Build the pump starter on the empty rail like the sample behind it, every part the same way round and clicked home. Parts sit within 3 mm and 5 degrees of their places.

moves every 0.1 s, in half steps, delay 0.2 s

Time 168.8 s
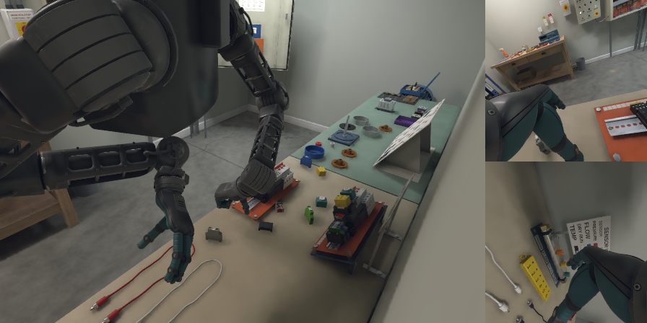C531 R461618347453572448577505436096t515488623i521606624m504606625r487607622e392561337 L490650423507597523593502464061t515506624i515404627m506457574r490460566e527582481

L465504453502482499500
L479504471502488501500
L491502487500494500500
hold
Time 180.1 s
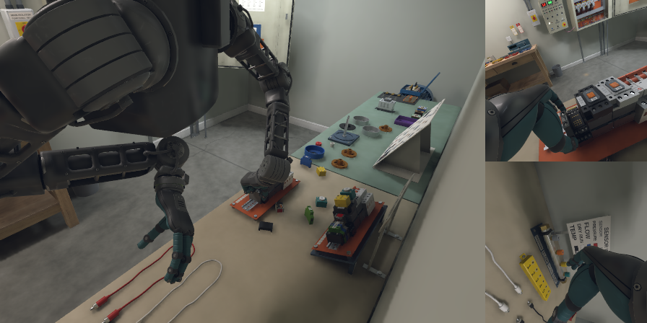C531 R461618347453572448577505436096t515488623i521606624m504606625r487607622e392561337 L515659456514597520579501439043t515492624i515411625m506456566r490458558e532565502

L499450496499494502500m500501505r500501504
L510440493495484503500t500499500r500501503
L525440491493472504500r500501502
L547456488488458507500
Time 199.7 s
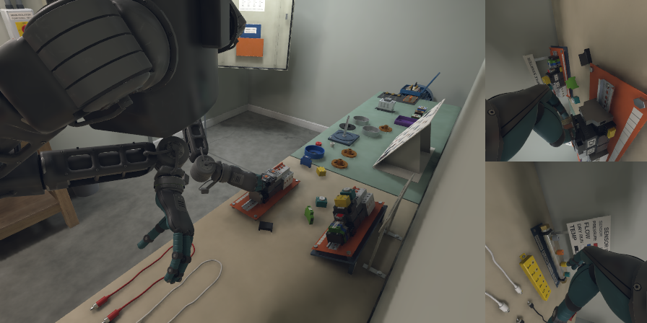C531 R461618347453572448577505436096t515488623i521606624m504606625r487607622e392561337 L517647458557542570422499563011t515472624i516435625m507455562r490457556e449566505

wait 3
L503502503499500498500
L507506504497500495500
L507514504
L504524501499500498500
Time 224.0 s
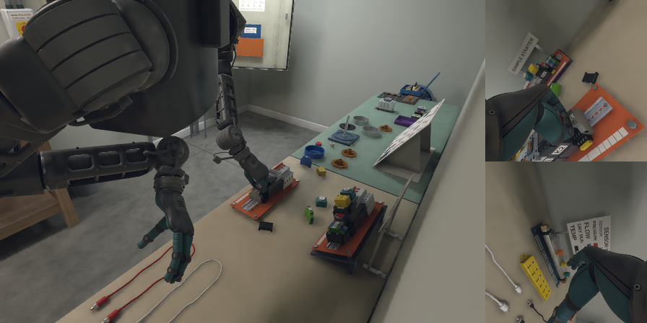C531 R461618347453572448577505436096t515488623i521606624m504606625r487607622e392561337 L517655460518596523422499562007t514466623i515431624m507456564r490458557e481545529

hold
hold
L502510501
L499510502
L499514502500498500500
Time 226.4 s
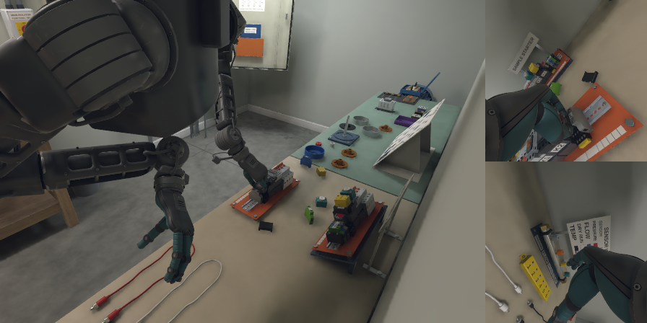C531 R461618347453572448577505436096t515488623i521606624m504606625r487607622e392561337 L517655460518596523421500561009t514466623i515429625m507455563r490456556e480545529

Lt501524500i500481500m500501505r500502504
Lt501532501i500478501m500500506r500503506
Lt501524501i501487501m500500506r500503507
Li501500500m500500506r500501506
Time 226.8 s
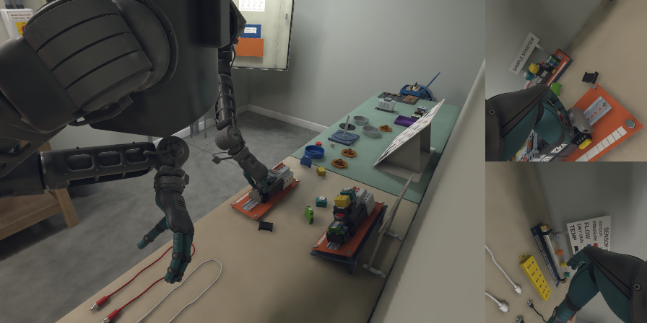C531 R461618347453572448577505436096t515488623i521606624m504606625r487607622e392561337 L517655460518596523421500561038t515486624i514410625m507456567r490459559e480545529

Lm500501505r500500504
Li500502500
L499502502r500500501
Lm500500501
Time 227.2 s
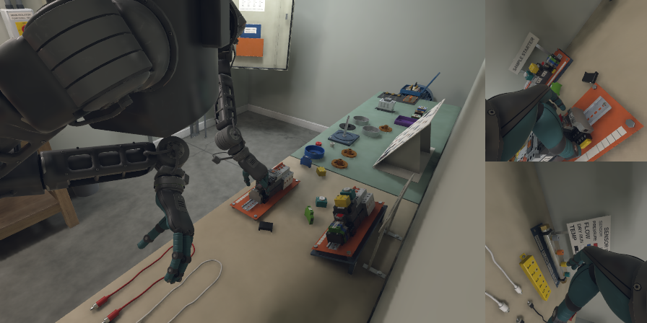C531 R461618347453572448577505436096t515488623i521606624m504606625r487607622e392561337 L517655460518596523421500561049t515497624i515410625m507457573r490460565e480545529

L500502500
hold
L500496500
L500488500
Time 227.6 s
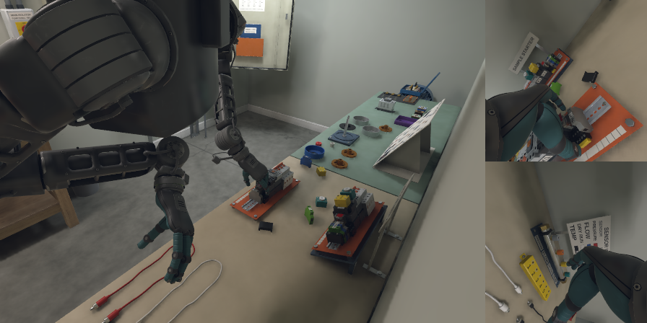C531 R461618347453572448577505436096t515488623i521606624m504606625r487607622e392561337 L517655461518596523421500561049t515497624i515410625m507457574r490460566e480545529

L501476498e526484509
L502464499e542474512
L510452507503500497500e558462514
L518448517508500494500e565456512
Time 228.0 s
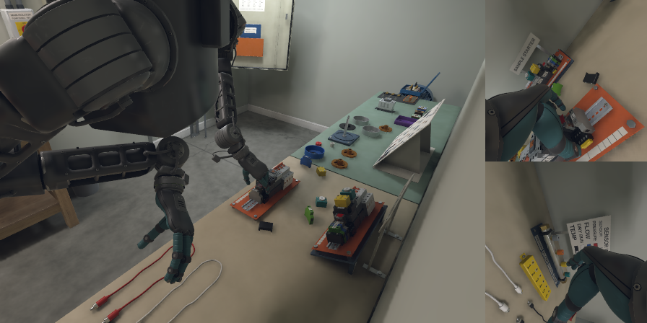C531 R461618347453572448577505436096t515488623i521606624m504606625r487607622e392561337 L517652460518596523421500561049t515497624i515410625m507457574r490460566e485542531

L533456536510500493500
L548468553513502491500
L558482568513502489500
L564492576513502489500
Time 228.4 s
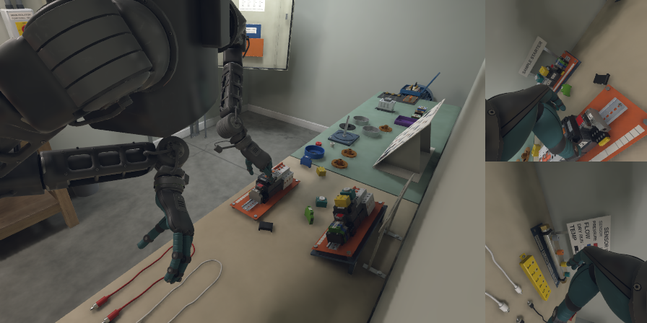C531 R461618347453572448577505436096t515488623i521606624m504606625r487607622e392561337 L522642466522593528421500561049t515497624i515410625m507457574r490460566e499531533

L569500580513500491500
L571504580511500491500
L569508580510500493500
L567510581510500493500
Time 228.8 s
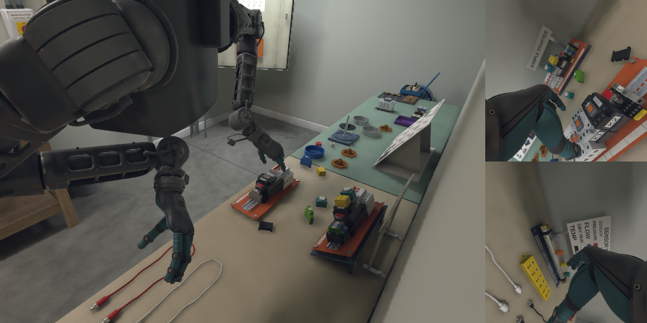C531 R461618347453572448577505436096t515488623i521606624m504606625r487607622e392561337 L536641482528589536422500562049t515497624i515410625m507457574r490460566e510522532

L569510581508500492500
L569512581508502492500
L569514580510502493500
L567518579510500493500
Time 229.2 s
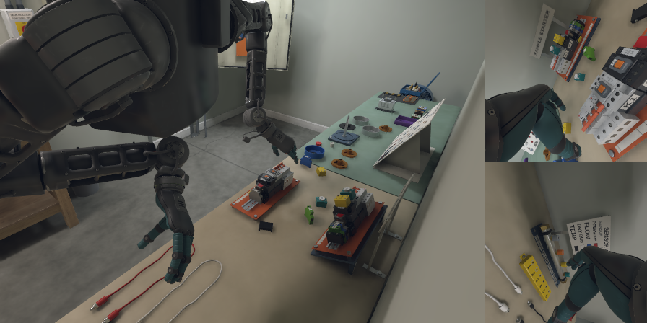C531 R461618347453572448577505436096t515488623i521606624m504606625r487607622e392561337 L553643502534584542422500563049t515497624i515410625m507457574r490460566e514518531

L565522578511500491500
L566524577513500489500
L556528568513500489500
L545528556513502489500
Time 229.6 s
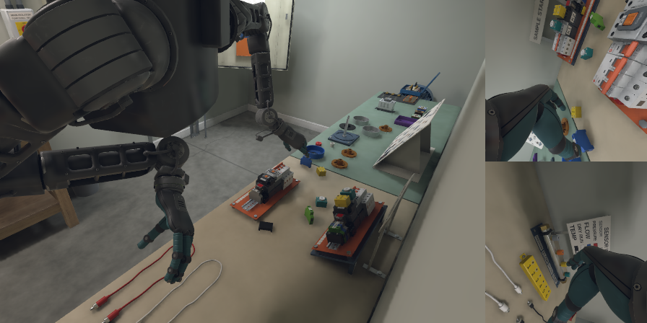C531 R461618347453572448577505436096t515488623i521606624m504606625r487607622e392561337 L565647516539579548423500563049t515497624i515410625m507457574r490460566e509524532

L529524537510502493500
L519516522506500493500
L510508509503500497500
hold
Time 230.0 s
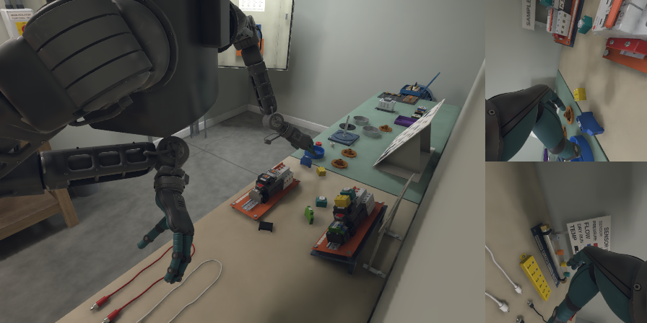C531 R461618347453572448577505436096t515488623i521606624m504606625r487607622e392561337 L574652527544572554423499564049t515497624i515410625m507457574r490460566e502534532

hold
L500500500
hold
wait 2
L500508500
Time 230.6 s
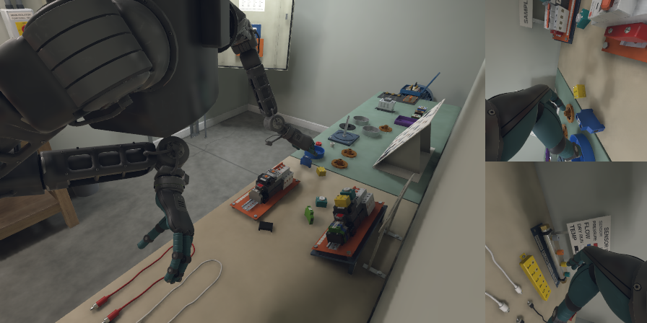C531 R461618347453572448577505436096t515488623i521606624m504606625r487607622e392561337 L575653528545571554423500564049t515497624i515410625m507457574r490460566e501535532

L501520498
L501536498
L501546496500498500500
L501546496
L501538496
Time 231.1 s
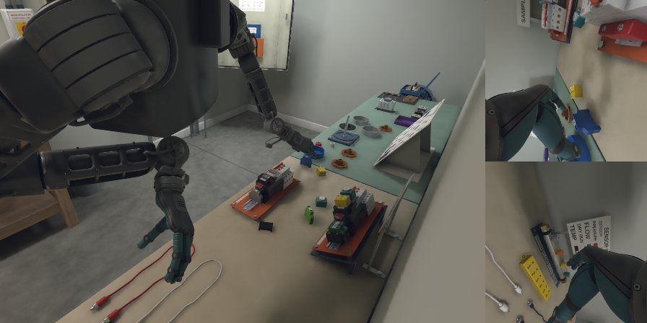C531 R461618347453572448577505436096t515488623i521606624m504606625r487607622e392561337 L575658527545571554423500564049t515497624i515410625m507457574r490460566e497543530

L500524500
L500514500
L499506502
L500502500
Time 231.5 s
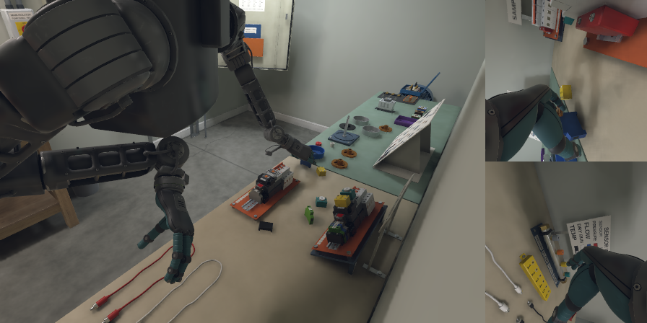C531 R461618347453572448577505436096t515488623i521606624m504606625r487607622e392561337 L575665527545571555423500564049t515497624i515410625m507457574r490460566e495550527

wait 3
Lt500494500i500506500
hold
Lt500494500i500505500
Lt500495500i500505500
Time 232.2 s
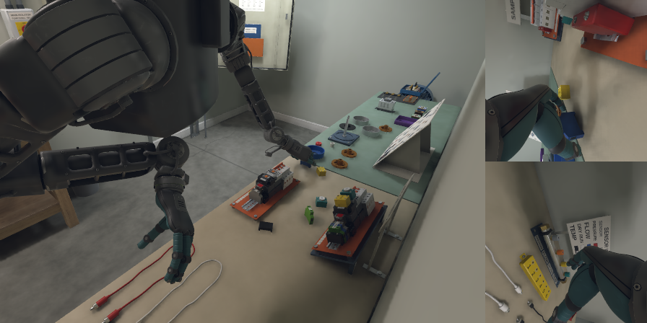C531 R461618347453572448577505436096t515488623i521606624m504606625r487607622e392561337 L575666527545571555423500564044t515494624i515413625m507457574r490460566e495550527

Lt500495500i500505500
Lt500495500i500505500
Li500505500
Lt500496500i500505500
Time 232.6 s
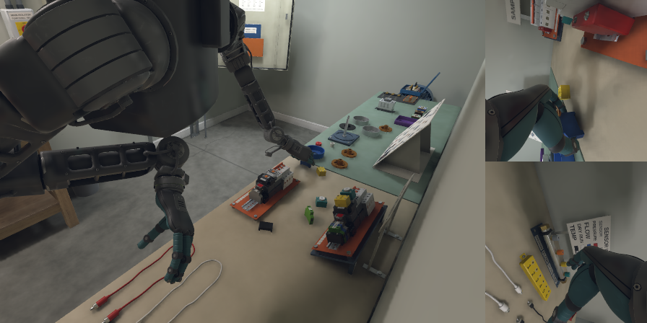C531 R461618347453572448577505436096t515488623i521606624m504606625r487607622e392561337 L575666527545571555423500564035t516488624i515419625m507457574r490460566e495550527

Lt500501500i499500500
Lt500492499i500508499m500500499
Lt501481498i502518497m500500497r500500497
Lt501474495i503525494
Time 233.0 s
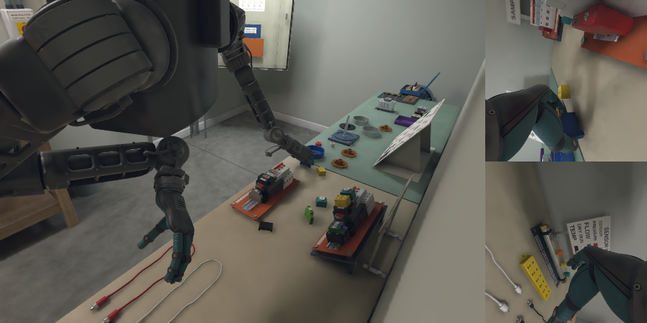C531 R461618347453572448577505436096t515488623i521606624m504606625r487607622e392561337 L575666527545571555423500564032t515486624i515422625m507457574r490460566e495550527

L500498500m500500497r500500497
L500494500t502473494i503527493m500500497r500500497
L500482500m500500497
L501468498m500500497r500500497
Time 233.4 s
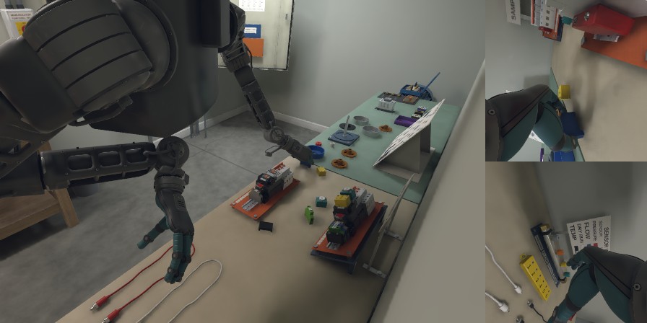C531 R461618347453572448577505436096t515488623i521606624m504606625r487607622e392561337 L575665527545571555423500564029t515484624i515423625m507457570r490460562e495550528

L501452490
L500436477m500500497r500499497
L494428461500498500500
L486426444m500500497r500499498
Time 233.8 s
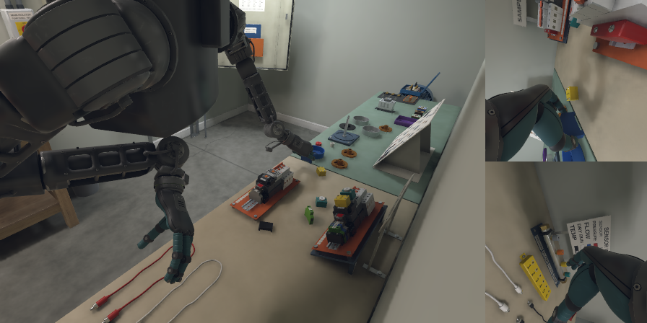C531 R461618347453572448577505436096t515488623i521606624m504606625r487607622e392561337 L575655524545571555423500564029t515484624i514423625m507457567r490459559e499539531

L476434431
L465444424m500499498r500499499
L456454421
L450462420
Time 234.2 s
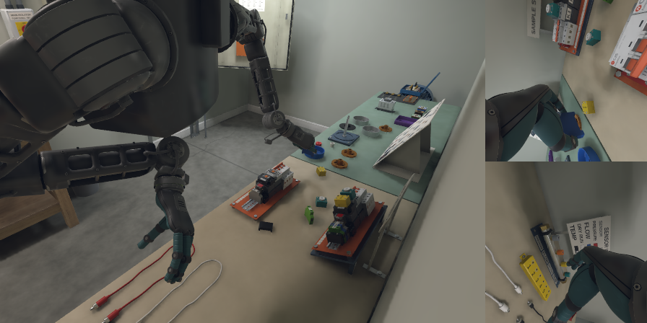C531 R461618347453572448577505436096t515488623i521606624m504606625r487607622e392561337 L569640509544571555422500563029t515484624i514423625m507456564r490458556e509524532

L446470418
L442476417
L438480416
L436484418
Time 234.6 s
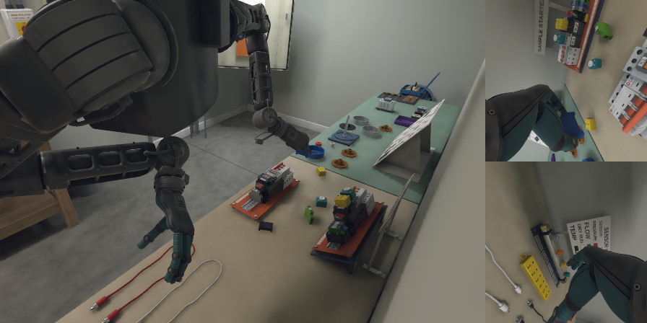C531 R461618347453572448577505436096t515488623i521606624m504606625r487607622e392561337 L559634494544571555422500563029t515484624i514423625m507456563r490458556e510522532

L434490417
L431494419
L429500420e414580488
L428506422e406582480
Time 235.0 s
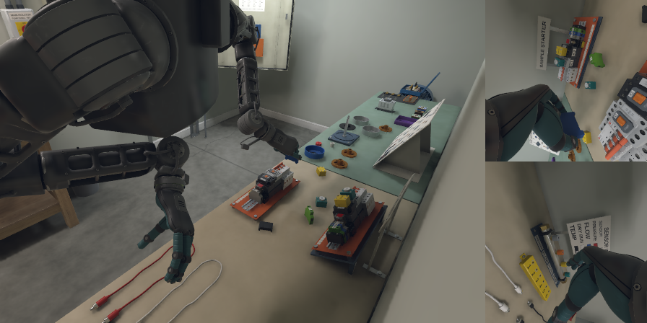C531 R461618347453572448577505436096t515488623i521606624m504606625r487607622e392561337 L545631476544571555422499563029t515484624i514423625m507456563r490458556e498534533

L425512425e411578471
L426518430t501473494m500499499r500499499e419572463
L428526436e426564459
L429536443e433556456
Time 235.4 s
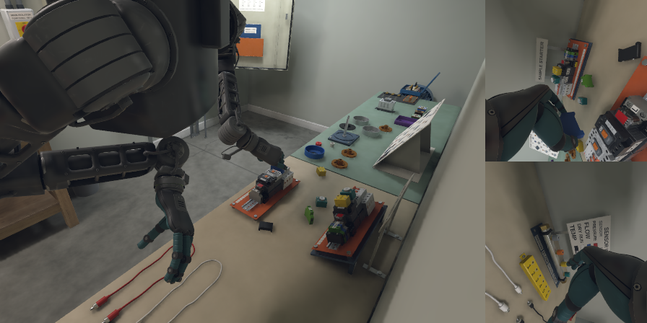C531 R461618347453572448577505436096t515488623i521606624m504606625r487607622e392561337 L528634459544571555422500562030t515484624i514423625m507455563r490457556e479551527

L432548454e443548457
L437558466e456542459
L450562480
L467558493
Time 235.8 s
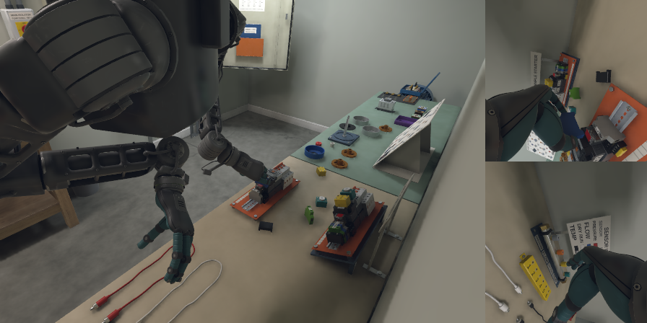C531 R461618347453572448577505436096t515488623i521606624m504606625r487607622e392561337 L515643450544571556422500563030t515484624i514423625m507455562r490457555e467562518

L482550503
L496538507
L503526505
L503516503
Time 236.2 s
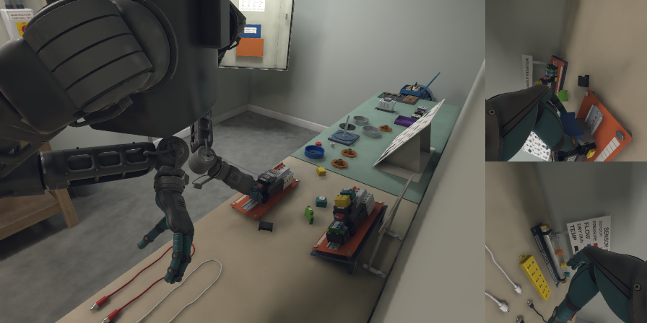C531 R461618347453572448577505436096t515488623i521606624m504606625r487607622e392561337 L511653450544571555422500563030t515484624i514423625m507455562r490457555e464566514

L501508502
L499504502
hold
L500500500
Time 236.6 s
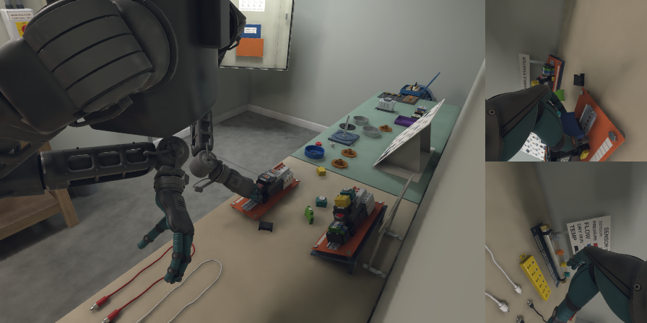C531 R461618347453572448577505436096t515488623i521606624m504606625r487607622e392561337 L511656450544571555422500563030t515484624i514423625m507455562r490457555e464567513

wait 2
L508506502506500508500
L513512504510500515500
L516512502510500517500
L512512503509500513500
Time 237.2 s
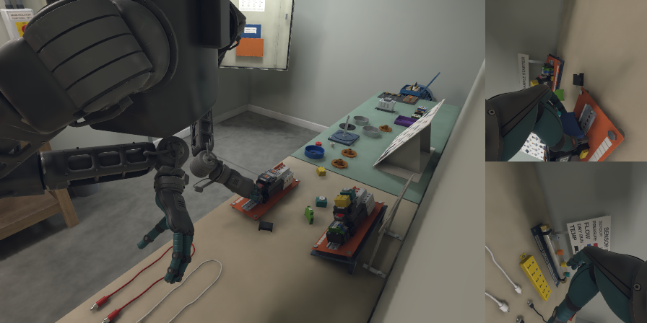C531 R461618347453572448577505436096t515488623i521606624m504606625r487607622e392561337 L512656451541571557422495563030t515484624i514423625m507455562r490457555e465567513

L506510502
L502508501
L499506504
L498504506
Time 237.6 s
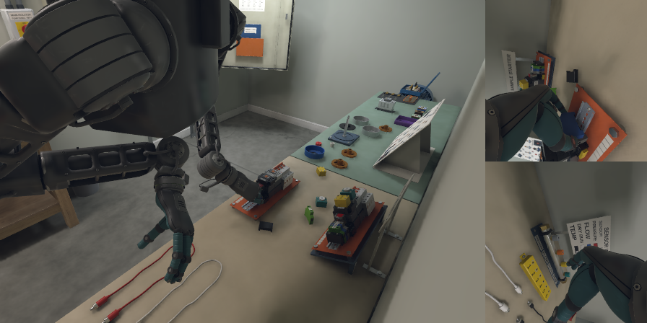C531 R461618347453572448577505436096t515488623i521606624m504606625r487607622e392561337 L514659451536571561423486562030t515484624i514423625m507455562r490457555e465569512

L498502508
L498500508499500498500
L498502508496498493500
L496504505493500490500
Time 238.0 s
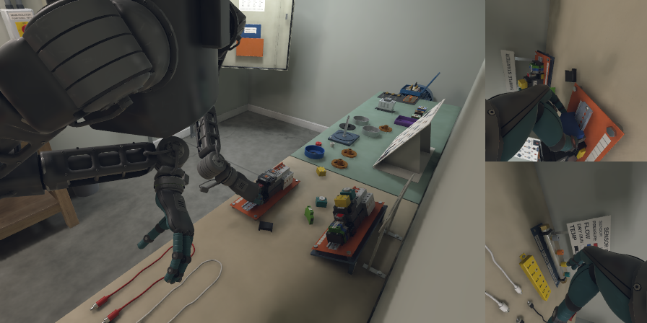C531 R461618347453572448577505436096t515488623i521606624m504606625r487607622e392561337 L513660452536571560423487562030t515484624i514423625m507455562r490457555e465568512

L496506505491500489500
L498508506491500489500
hold
hold
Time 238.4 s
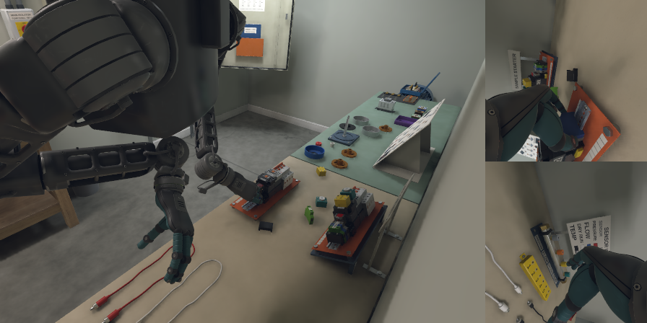C531 R461618347453572448577505436096t515488623i521606624m504606625r487607622e392561337 L513660453542571556422497562030t515484624i514423625m507455562r490457555e465568512

L501504502
hold
Lt502468492i505532491m500500501r500500501
L503512505t504455484i507544483
L503520505t505454482i508546481
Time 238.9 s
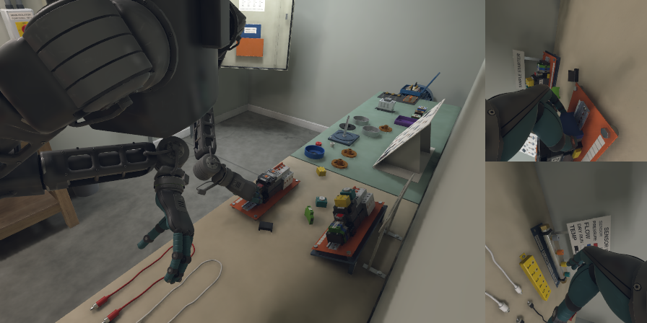C531 R461618347453572448577505436096t515488623i521606624m504606625r487607622e392561337 L513660453542571556422498562030t514484624i514423625m507455562r490457555e465568512

L502526507t506452481i508547480
L504530507i508547480
hold
hold
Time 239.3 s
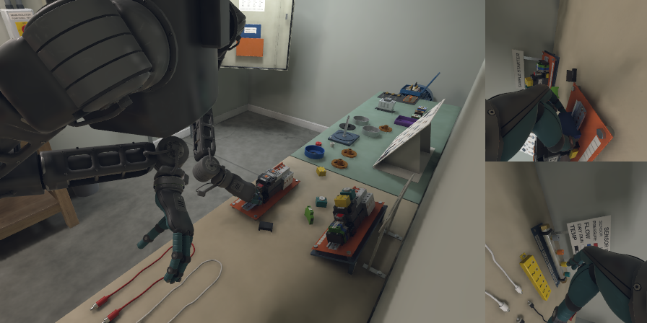C531 R461618347453572448577505436096t515488623i521606624m504606625r487607622e392561337 L512663453543571556421499562028t509482623i513422624m507455563r490457556e464569511

L507516506499502502500
hold
hold
L505510505
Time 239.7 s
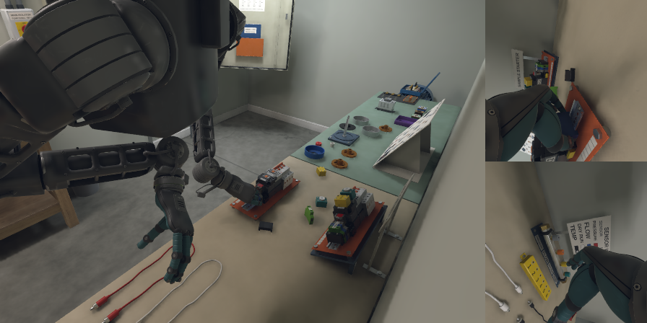C531 R461618347453572448577505436096t515488623i521606624m504606625r487607622e392561337 L512663453543571556421499562028t508481623i513422624m507455563r490457556e464569511

L505502504
L505498504
L504494501
hold
L502498501
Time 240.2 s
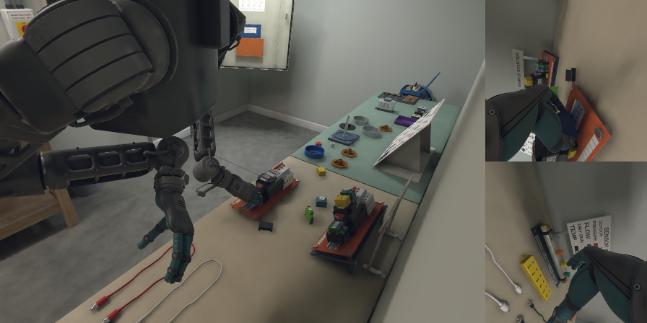C531 R461618347453572448577505436096t515488623i521606624m504606625r487607622e392561337 L512662453542572555422498562028t512481624i515421625m507455563r490457556e465568512

hold
hold
L502496499
hold
Lt505455482m500500499r500500499
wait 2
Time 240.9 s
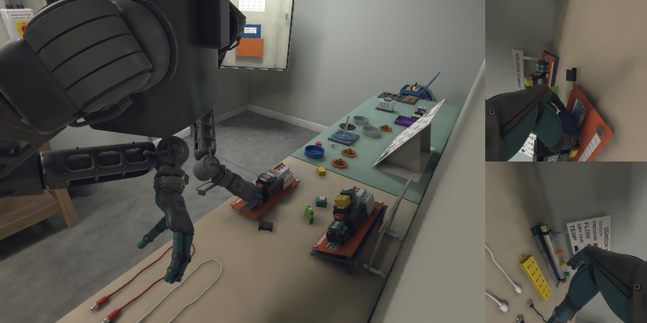C531 R461618347453572448577505436096t515488623i521606624m504606625r487607622e392561337 L512662453542572555422498562028t513481624i516421625m507455562r490457555e465568512

Lt502476494i502527494
Lt501500500i500500501m500500501r500500501
L500498500t500502500i500497500
Lt500503500i500495500
Lt500512500i500490500m500501503r500501502
Lt501517499i500487500m500502506r500502506
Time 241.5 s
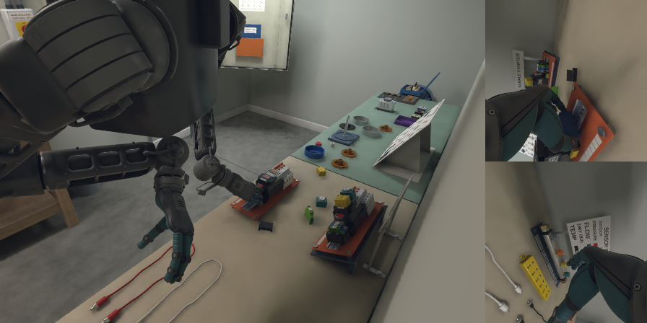C531 R461618347453572448577505436096t515488623i521606624m504606625r487607622e392561337 L512662453543572555422498562034t514486624i516417625m507455563r490457556e465568512

Lt501512500i499493500m500502507r500503507
Lt501503500i499499500m500500507r500502506
Lm500500505r500501504
L500502500
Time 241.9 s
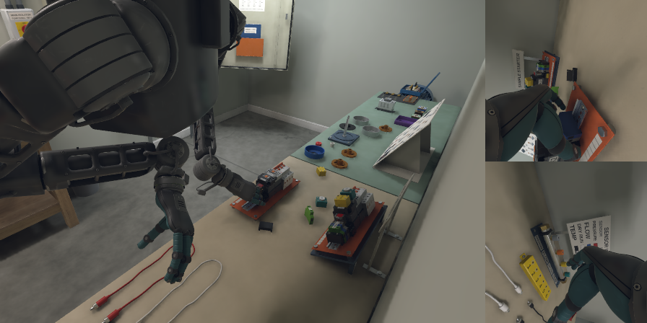C531 R461618347453572448577505436096t515488623i521606624m504606625r487607622e392561337 L512662453543572555422498562051t515499624i515409625m507457572r490460564e465568512

hold
Lm500500501r500500501
L500496500t500499500
L500490500
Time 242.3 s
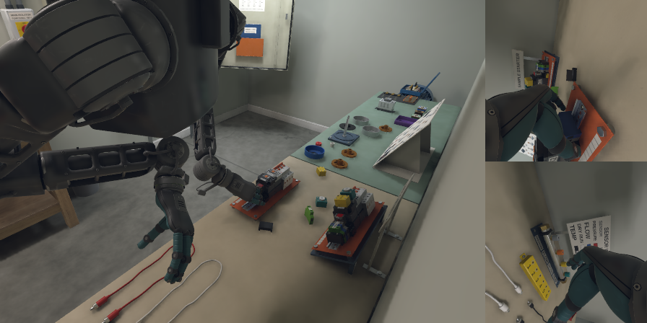C531 R461618347453572448577505436096t515488623i521606624m504606625r487607622e392561337 L512662453543572555422498562049t515497624i515409625m506457574r490460565e465568512

L498478499
L499464498
L504448495498506501500
L512436493495512503500
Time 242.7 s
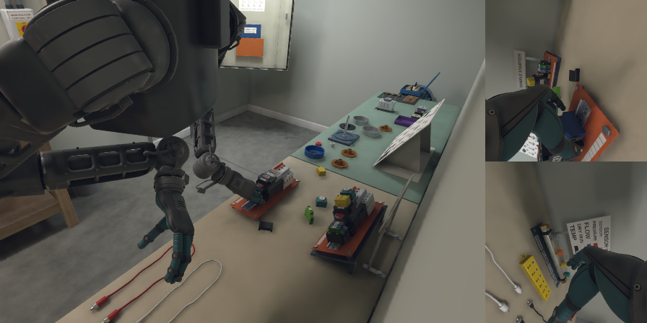C531 R461618347453572448577505436096t515488623i521606624m504606625r487607622e392561337 L512657453542572555422498562049t515497624i515409625m506457574r490460566e465566514

L532432490492520506500
L554440486491528510500
L576452480489534509500e589452546
L591466473489536511500
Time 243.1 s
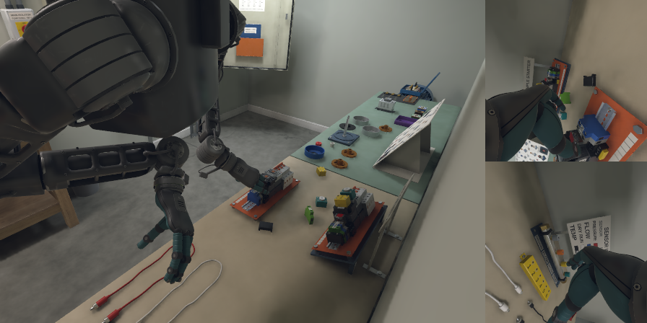C531 R461618347453572448577505436096t515488623i521606624m504606625r487607622e392561337 L519644450546576545431498573049t515497624i515409625m506457574r490460566e473557523

L599482472490534512500
L604496471490532512500
L604508471492532514500
L601520472491534516500
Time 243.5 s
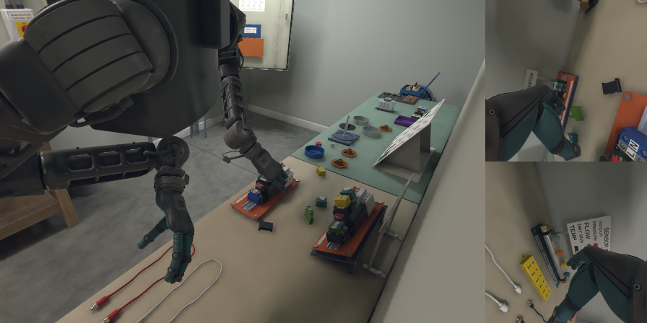C531 R461618347453572448577505436096t515488623i521606624m504606625r487607622e392561337 L539641444548583528451499587049t515497624i515409625m506457574r490460566e491550528

L589532477491534516500
L574540481494532515500
L552538485494528513500
L534528491495520509500
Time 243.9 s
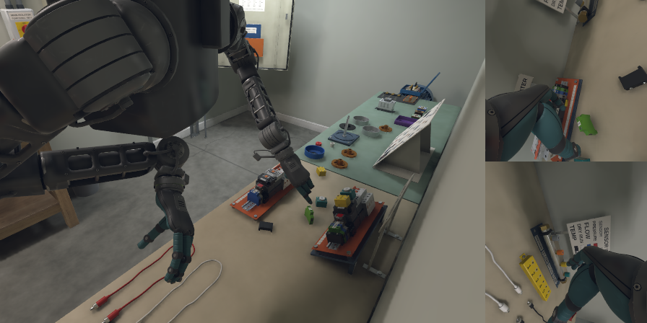C531 R461618347453572448577505436096t515488623i521606624m504606625r487607622e392561337 L559648438543590510477500597049t515497624i515409625m506457574r490460566e504552525

L515518498498510506500
hold
hold
L500500500
